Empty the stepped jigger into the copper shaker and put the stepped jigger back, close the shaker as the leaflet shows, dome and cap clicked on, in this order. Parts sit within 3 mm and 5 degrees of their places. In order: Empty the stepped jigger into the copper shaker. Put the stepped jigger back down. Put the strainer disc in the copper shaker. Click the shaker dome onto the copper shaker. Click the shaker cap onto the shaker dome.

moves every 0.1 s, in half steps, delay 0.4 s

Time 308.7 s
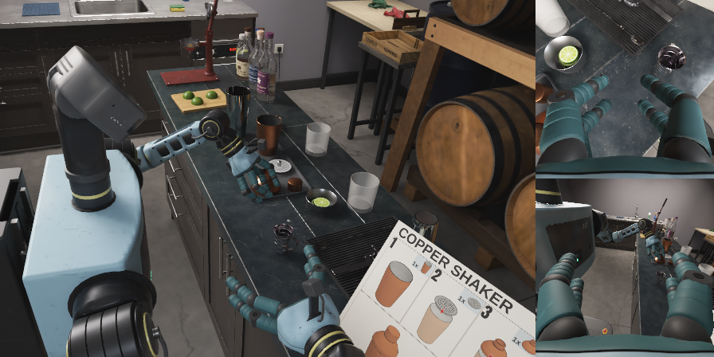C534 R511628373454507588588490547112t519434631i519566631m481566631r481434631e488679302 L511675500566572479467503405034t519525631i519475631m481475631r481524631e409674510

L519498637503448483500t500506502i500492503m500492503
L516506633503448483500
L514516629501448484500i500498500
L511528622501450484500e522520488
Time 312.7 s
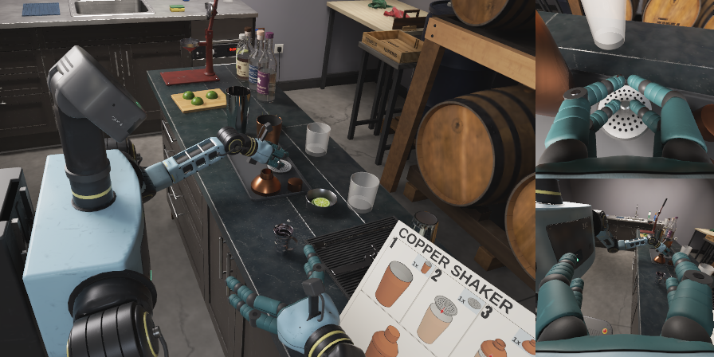C534 R511628373454507588588490547112t519434631i519566631m481566631r481434631e488679302 L523694571573550546554500416004t519511630i519492629m481488631r481514631e421683504

L495374485502496501500t500499500i500502499m500512495r500488495e517470529
L491364499500494500500t500505502i500493502m500503499r500497499e522458540
L486366527500492500500t500505502e525448546
L480382551500492500500e525442546
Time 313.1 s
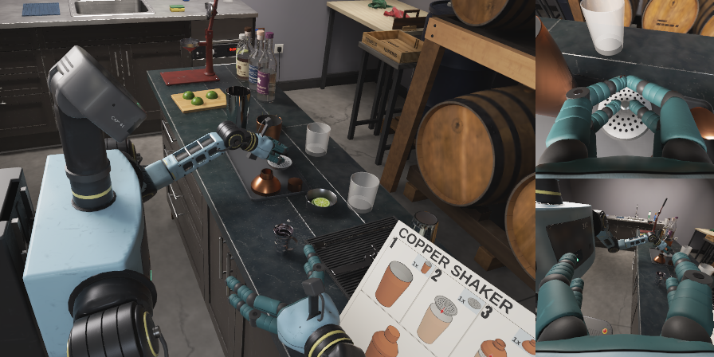C534 R511628373454507588588490547112t519434631i519566631m481566631r481434631e488679302 L523687569573550547554500416000t519507628i519496627m481489630r481513630e421683504

L472414579500492500500t500498499i500503499m500509496r500491496e520444540
L467448595500494500500t500491496i500513494m500518492r500482492e513452532
L462484606500494500500t500487494i500518491m500523488r500477489e508462524
L461504603e506472518
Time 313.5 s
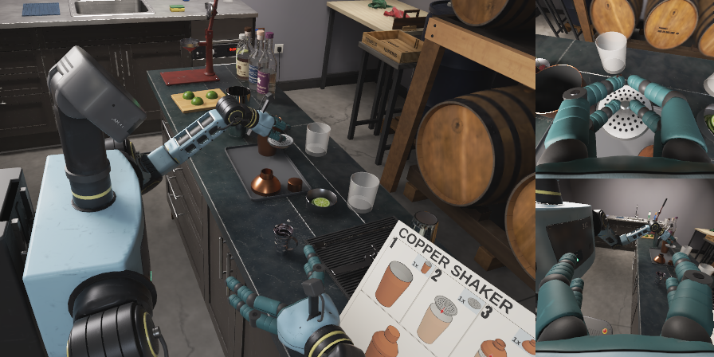C534 R511628373454507588588490547112t519434631i519566631m481566631r481434631e488679302 L522666570571550549557500418004t519512630i519492628m481488631r481514631e424677510

L468514586t500496498i500507496m500517492r500483492
L475512562t500503501i500497501m500507497r500493497
L485508535t500505502i500493503m500503499r500497499
Lt500505502r500497499
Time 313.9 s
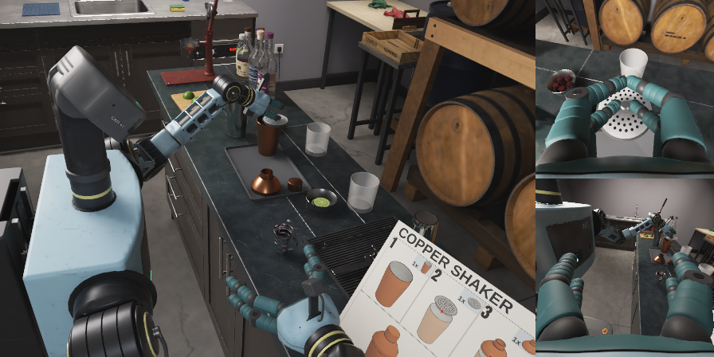C534 R511628373454507588588490547112t519434631i519566631m481566631r481434631e488679302 L517658585569551551560500420000t519508628i519496627m481489630r481513630e427669516

L496500502501498498500t500499500i500501500m500509497r500491497
Lt500491496i500512494m500518491r500482492
Lt500487494i500518490m500523488r500477489
Li500515492
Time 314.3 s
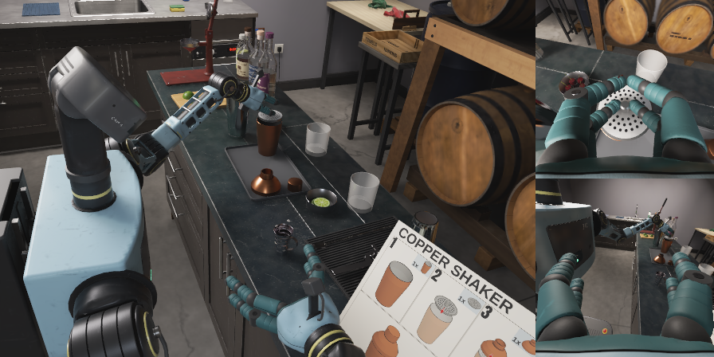C534 R511628373454507588588490547112t519434631i519566631m481566631r481434631e488679302 L513660596569551552560500420002t519511629i519493628m481488631r481514630e427666518

Lt500497499i500506497m500516493r500484493
Lt500503502i500496502m500506498r500494498
Lt500505502i500493503m500503499r500497499
hold
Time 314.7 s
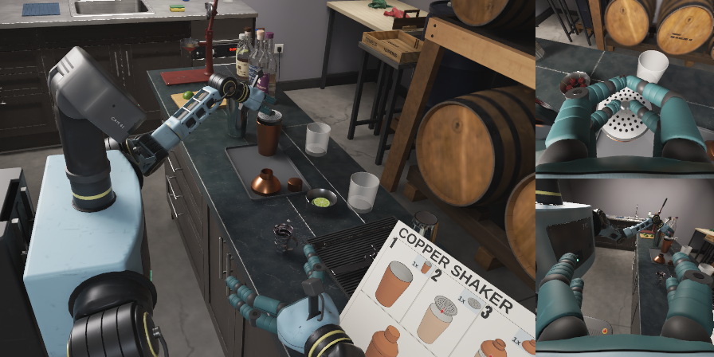C534 R511628373454507588588490547112t519434631i519566631m481566631r481434631e488679302 L513660596569550552561500420000t519507628i519496627m481489630r481513630e427666518

Lt500501500i500499500m500508497r500493497
Lt500493497i500511495m500516493r500484493
Lt500487494i500519490m500523488r500477488
Lt500489495
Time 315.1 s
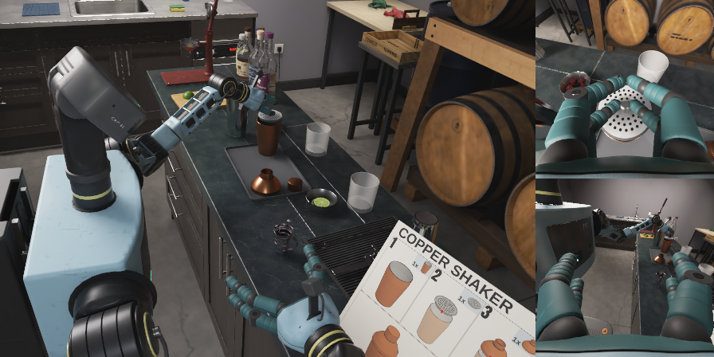C534 R511628373454507588588490547112t519434631i519566631m481566631r481434631e488679302 L513660596569550552561500421002t519511629i519492628m481488631r481514631e427666518

Lt500494497i500509495m500519490r500482491
Lt500501501i500499501m500509497r500491497
Lt500505502i500493503m500503499r500497499
Lt500505502
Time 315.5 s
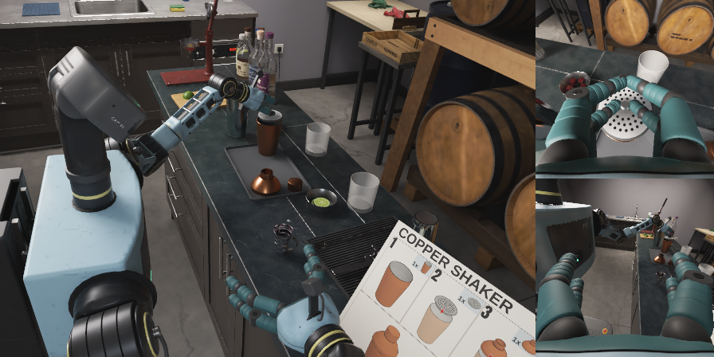C534 R511628373454507588588490547112t519434631i519566631m481566631r481434631e488679302 L513660596569550552561500421000t519508628i519497627m481489630r481513630e427666518

hold
Lt500496498i500506497m500512495r500488495
Lt500489495i500516492m500521490r500480491
Lt500487494i500518490m500523488r500477489
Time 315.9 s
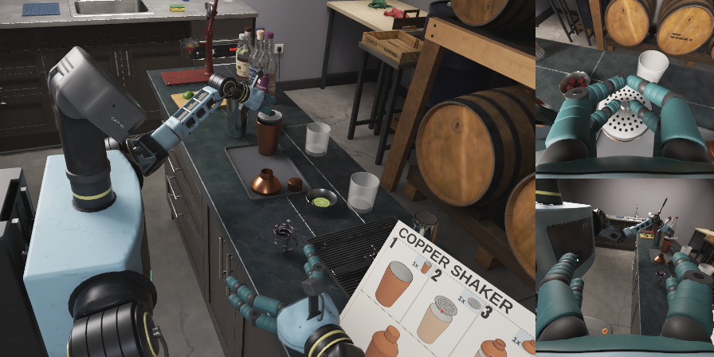C534 R511628373454507588588490547112t519434631i519566631m481566631r481434631e488679302 L513660596569550552561500421001t519510629i519494628m481488631r481514631e427666518

Lt500491496i500513493
Lt500498499i500504498m500514494r500486494
Lt500505502i500494502m500504498r500496499
Li500493503m500503499r500497499
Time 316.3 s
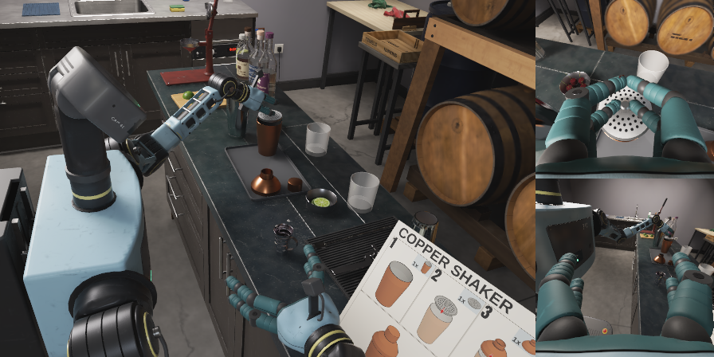C534 R511628373454507588588490547112t519434631i519566631m481566631r481434631e488679302 L513660596569550552561500421000t519508628i519496627m481489631r481513630e427666518

Lt500504502
Lt500496499i500504498m500512495r500488495
Lt500489495i500515492m500521490r500480490
Lt500488494i500518490m500523488r500477489
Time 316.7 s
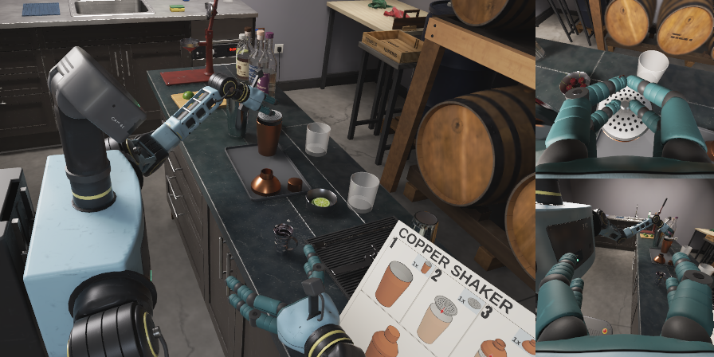C534 R511628373454507588588490547112t519434631i519566631m481566631r481434631e488679302 L513660596569550552561500421000t519510629i519495627m481488631r481514631e427666518

Li500514493r500478489
Lt500498499i500504498m500514493r500486494
L497500498t500505502i500494503m500504499r500496499
L497508498t500506502i500493503m500503499r500497499
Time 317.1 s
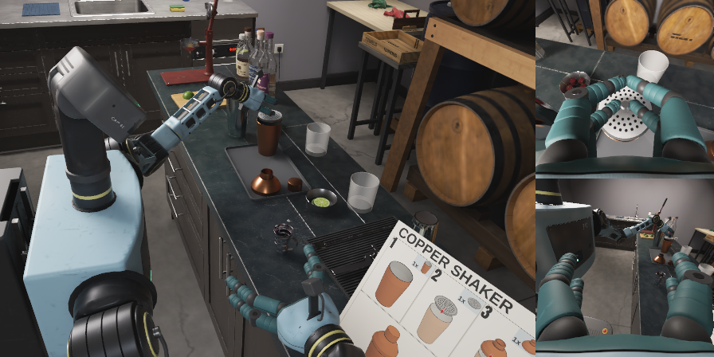C534 R511628373454507588588490547112t519434631i519566631m481566631r481434631e488679302 L513660596569550552561500421000t519508628i519496627m481489631r481513630e427666518

L498514499
L499518497t500497499i500505498m500512495r500488495
L499518497t500489495i500515492m500521489r500480490
L498516496t500487494i500518490m500523487r500477488
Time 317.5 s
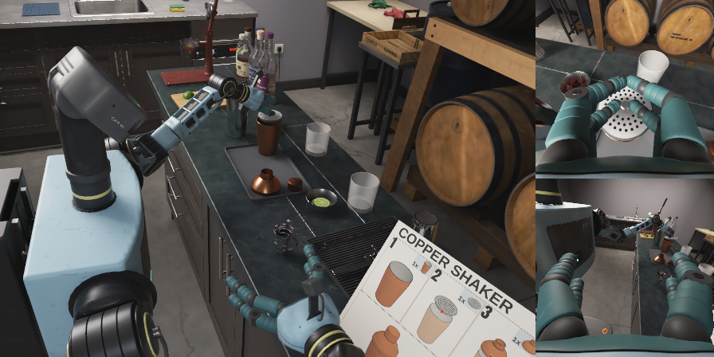C534 R511628373454507588588490547112t519434631i519566631m481566631r481434631e488679302 L513660596569550552561500421000t519510629i519494628m481488631r481514631e427666518

L497512498t500491496i500513493m500522488r500478489
Lt500498499i500504498m500514493r500486494
Lt500499500i500501499m500511495r500488495
Lt500507502i500492502m500503498r500497498
